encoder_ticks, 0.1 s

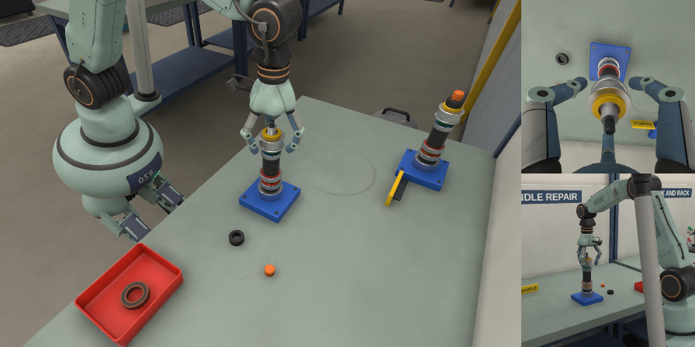R joints -3 12 92 -1 65 -60, 473 21 194, -1 0 -100, 46 89 0, 69, tips 0 -43 146, 37 21 146, -37 21 146. Torso joints 162. Base. Camera 708 -458 597, -35 64 -68, 88 48 0
2018,2187,3091,2042,2791,1370,69,0,-43,146,37,21,146,-37,21,146,162,0,0,2048

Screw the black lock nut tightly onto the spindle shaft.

2017,2167,3039,2042,2863,1370,70,0,-43,147,36,21,146,-37,22,146,162,0,0,2048
